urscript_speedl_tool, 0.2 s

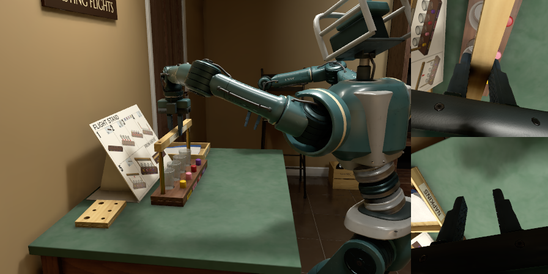R 205 350 1581, -30 95 7, 92 30 -25, 35. L -117 289 1226, 1 100 1, 98 0 -20, 23. Base. Camera 488, -1 25 97, 100 3 0

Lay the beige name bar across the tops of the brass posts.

speedl(in_tool([0.000, 0.000, 0.000, 0.00, 0.00, 0.00]), a=5) # right
rq_move(174) # right
speedl(in_tool([0.001, -0.002, 0.009, 0.00, 0.00, 0.00]), a=5) # left
rq_move(255) # left
set_base([0.000, 0.000, 0.00])
